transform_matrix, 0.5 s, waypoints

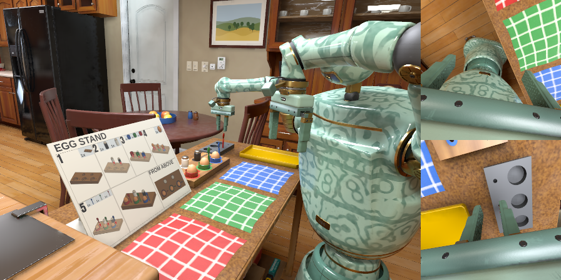R 221 -664 925, 0 1 -100, 63 -77 0, 28. L 348 13 1063, 0 0 -100, 0 -100 0, 110. Base. Camera 788 571 1252, -37 -89 -28, -93 37 4
right matrix: 0.775 0.632 0.004 0.221 0.632 -0.775 0.008 -0.664 0.008 -0.003 -1.000 0.925; gripper: 0.028
left matrix: 1.000 0.000 0.000 0.348 0.000 -1.000 -0.001 0.013 0.000 0.001 -1.000 1.063; gripper: 0.110
base: 0.000 0.000 0.000

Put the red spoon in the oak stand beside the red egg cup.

right matrix: 0.775 0.632 0.000 0.188 0.632 -0.775 0.001 -0.709 0.001 0.000 -1.000 0.895
